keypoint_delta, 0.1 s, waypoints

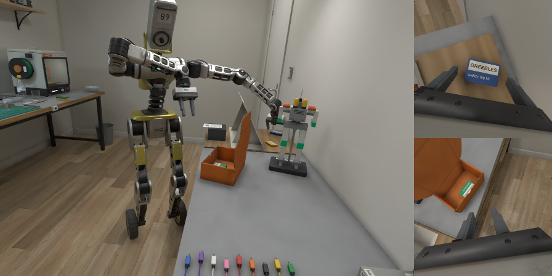R -71 255 1080, 24 85 -47, -89 0 -45, 37. L 507 443 1550, 28 88 38, 80 0 -60, 109. Base. Camera 488, 2 33 95, 100 -6 0

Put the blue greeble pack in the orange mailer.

R501500500498500500498500500 L503510503499501499498501498
